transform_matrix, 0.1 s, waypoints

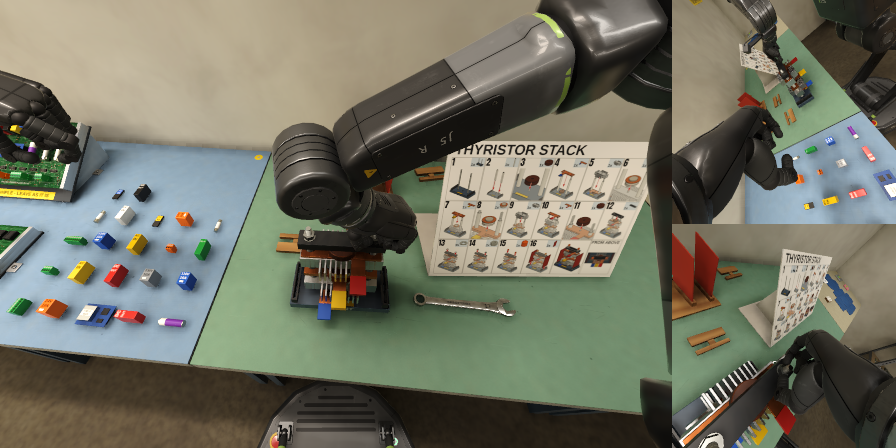R 350 -65 198, 0 0 -100, 35 -94 0, 5, tips 15 32 107, 19 60 107, 7 44 66, -9 41 58, -21 40 52. L 404 403 317, 0 0 -100, 0 100 0, 17, tips 17 -25 106, 17 -69 108, 6 -44 74, -10 -40 66, -21 -39 60. Base. Head 0 48. Camera 103 3 563, 62 0 -79, 0 -100 0
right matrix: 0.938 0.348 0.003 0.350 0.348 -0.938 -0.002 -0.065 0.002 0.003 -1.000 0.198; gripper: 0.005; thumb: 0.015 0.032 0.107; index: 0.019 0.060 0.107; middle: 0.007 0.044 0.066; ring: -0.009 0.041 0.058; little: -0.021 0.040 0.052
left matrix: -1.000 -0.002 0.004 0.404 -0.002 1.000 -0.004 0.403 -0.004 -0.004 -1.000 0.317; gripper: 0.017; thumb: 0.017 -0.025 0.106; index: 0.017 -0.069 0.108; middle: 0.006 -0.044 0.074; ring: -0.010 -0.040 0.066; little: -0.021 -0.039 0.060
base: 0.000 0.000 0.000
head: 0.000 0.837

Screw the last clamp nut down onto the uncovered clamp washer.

right matrix: 0.911 -0.413 -0.004 0.349 -0.413 -0.911 -0.005 -0.064 -0.002 0.007 -1.000 0.196; gripper: 0.000; thumb: 0.018 0.041 0.103; index: 0.019 0.053 0.104; middle: 0.007 0.045 0.063; ring: -0.010 0.041 0.057; little: -0.021 0.041 0.052
left matrix: -1.000 0.005 0.005 0.405 0.005 1.000 -0.004 0.403 -0.005 -0.004 -1.000 0.317; gripper: 0.016; thumb: 0.017 -0.025 0.107
head: 0.002 0.837
